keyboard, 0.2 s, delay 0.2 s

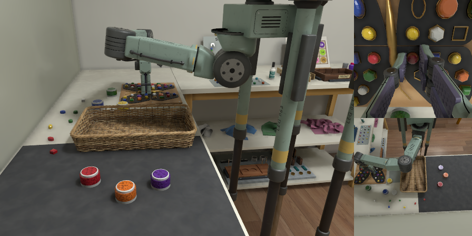R -148 403 1264, 0 100 0, 13 0 -99, 19. Base. Camera 437, 0 40 92, 100 0 0

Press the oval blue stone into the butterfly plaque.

> a23 r20 s15 z5
